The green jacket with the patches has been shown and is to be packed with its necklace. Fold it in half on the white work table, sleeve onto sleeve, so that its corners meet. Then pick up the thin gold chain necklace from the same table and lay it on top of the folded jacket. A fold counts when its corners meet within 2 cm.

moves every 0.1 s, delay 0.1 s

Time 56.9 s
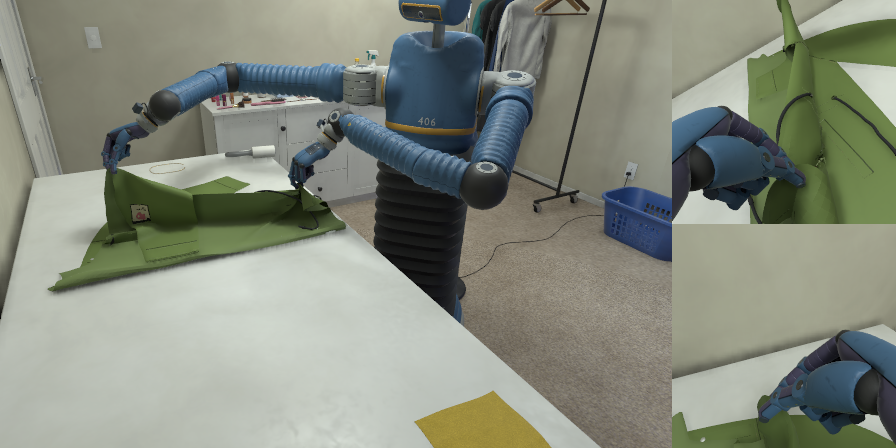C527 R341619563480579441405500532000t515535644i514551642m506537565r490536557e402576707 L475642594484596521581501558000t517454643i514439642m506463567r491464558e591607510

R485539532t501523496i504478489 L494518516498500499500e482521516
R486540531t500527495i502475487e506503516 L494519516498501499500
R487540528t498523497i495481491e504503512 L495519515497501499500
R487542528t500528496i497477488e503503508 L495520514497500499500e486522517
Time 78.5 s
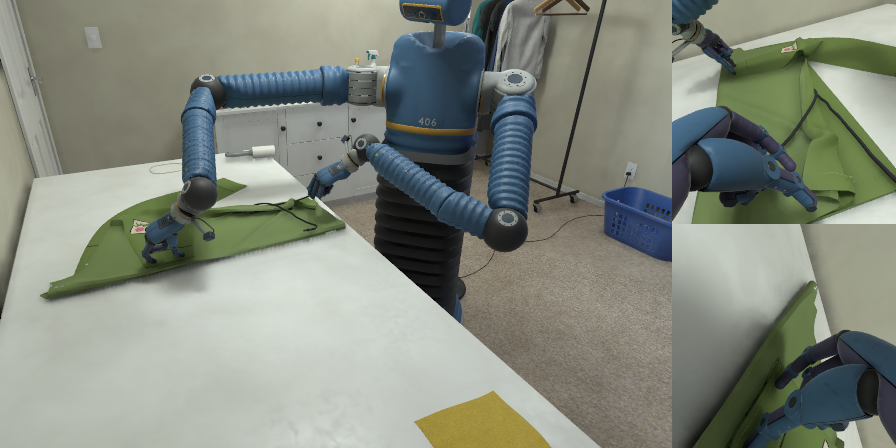C527 R385668523481591538411500454038t514501643i515574643m507535581r491531570e400576631 L488655605471586541582500557013t517478644i515436642m506466580r491469570e612640516

Ri500493499
Ri501492499
Rt501505501i501492499
hold
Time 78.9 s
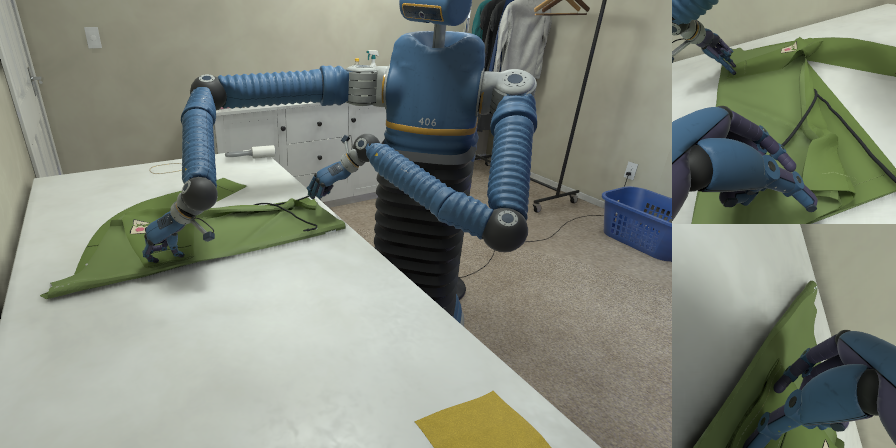C527 R385668523481591538411500454034t514502643i515568643m507535581r491531570e400576631 L488655605471586541582500557013t517478644i515436642m506466580r491469570e612640516

Ri501494500
Rt501500500i500494500
Ri500494500
Ri500493499
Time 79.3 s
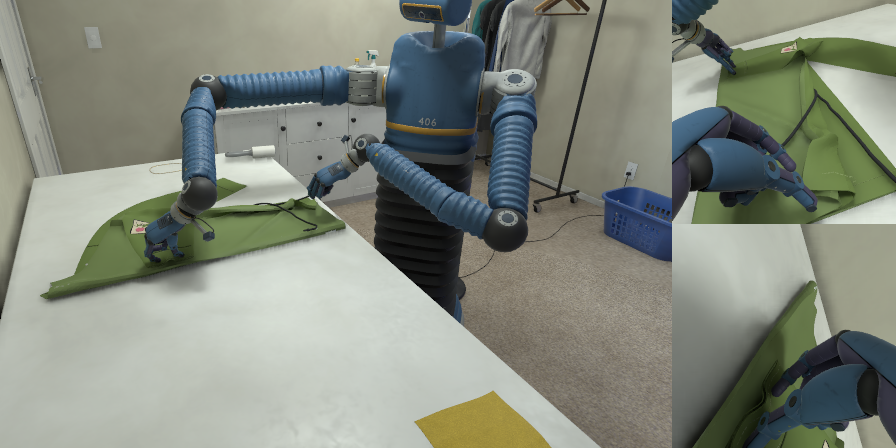C527 R385668523481591538411500454032t514502643i515563643m507535580r491531570e400576631 L488655605471586541582500557013t517478644i515436642m506466580r491469570e612640516

Ri501493499
Ri501493499
Ri500494499
Ri500494500
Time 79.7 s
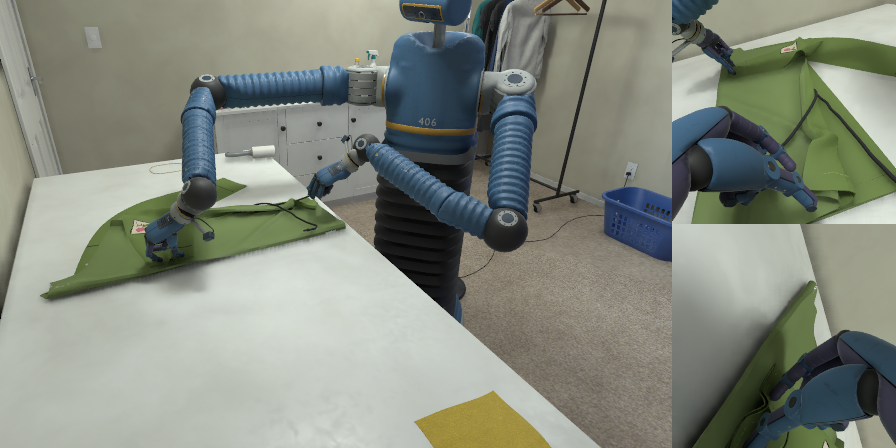C527 R385668523481591538411500454030t514501643i515557643m507535580r491531570e400576631 L488655605471586541582500557013t517478644i515436642m506466580r491469570e612640516

Ri500494500
Ri500494500
Ri500493499
Ri500492499
